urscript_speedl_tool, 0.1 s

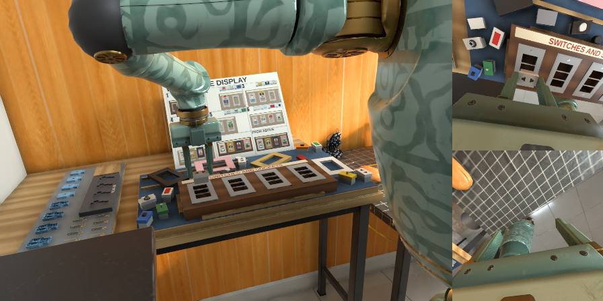R 693 294 825, 0 100 0, 99 0 -12, 110. L -88 298 689, 0 100 0, 97 0 23, 38. Base. Camera 408, -3 34 94, 100 8 0

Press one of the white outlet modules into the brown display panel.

speedl(in_tool([0.000, 0.000, 0.000, 0.00, 0.00, 0.00]), a=5) # right
rq_move(0) # right
speedl(in_tool([0.000, -0.002, 0.026, 0.00, 0.00, 0.00]), a=5) # left
rq_move(192) # left
set_base([0.000, 0.000, 0.00])
